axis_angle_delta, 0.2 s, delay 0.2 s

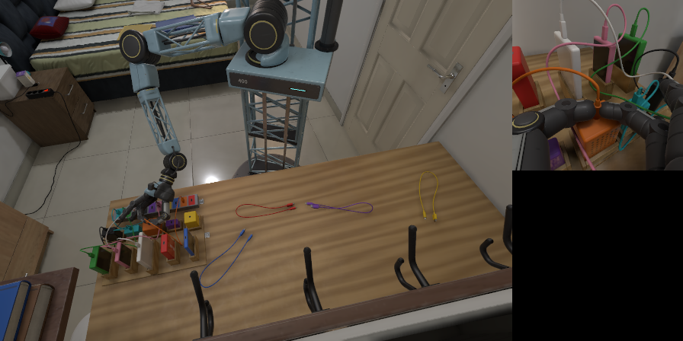R 666 -329 105, 95 -4 -30, -4 -100 1, 2, tips 0 -14 157, 30 95 176, 0 11 159, -30 95 176. Camera 904 253 1016, -54 -21 -81, -31 95 -4

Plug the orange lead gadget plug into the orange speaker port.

position: -0.8 0.0 0.1; rotation: 0.79 -0.60 0.09 0.1; gripper: 2.7; thumb: 0.0 -1.3 0.2; index: 0.0 2.7 -1.6; middle: 0.0 1.4 0.1; ring: 0.0 2.6 -1.6
